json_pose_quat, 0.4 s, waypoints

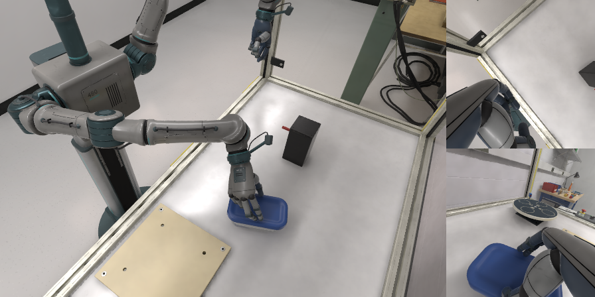R 748 29 1020, 41 17 -90, 46 -89 5, 65, tips 17 8 122, 24 88 123, 7 88 123, -8 31 78, -18 32 70. L 449 430 1176, 12 -81 -57, 6 -57 82, 10, tips 18 -27 104, 18 -68 105, 6 -36 86, -9 -31 79, -18 -32 70. Camera 913 -362 1715, -40 53 -75, 78 62 2
{"right": {"position": [0.748, 0.029, 1.020], "rotation": [0.031, -0.945, -0.234, -0.226], "gripper": 0.065, "thumb": [0.017, 0.008, 0.122], "index": [0.024, 0.088, 0.123], "middle": [0.007, 0.088, 0.123], "ring": [-0.008, 0.031, 0.078], "little": [-0.018, 0.032, 0.070]}, "left": {"position": [0.449, 0.430, 1.176], "rotation": [0.460, 0.885, 0.054, 0.038], "gripper": 0.010, "thumb": [0.018, -0.027, 0.104], "index": [0.018, -0.068, 0.105], "middle": [0.006, -0.036, 0.086], "ring": [-0.009, -0.031, 0.079], "little": [-0.018, -0.032, 0.070]}}

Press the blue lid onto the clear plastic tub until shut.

{"right": {"position": [0.749, 0.029, 1.003], "rotation": [0.030, -0.946, -0.234, -0.222], "gripper": 0.066, "thumb": [0.014, 0.006, 0.122], "middle": [0.006, 0.088, 0.123], "little": [-0.018, 0.033, 0.070]}, "left": {"position": [0.451, 0.430, 1.175], "rotation": [0.460, 0.885, 0.054, 0.037], "gripper": 0.011, "thumb": [0.017, -0.027, 0.104], "index": [0.017, -0.068, 0.105], "ring": [-0.009, -0.031, 0.078], "little": [-0.018, -0.032, 0.071]}}
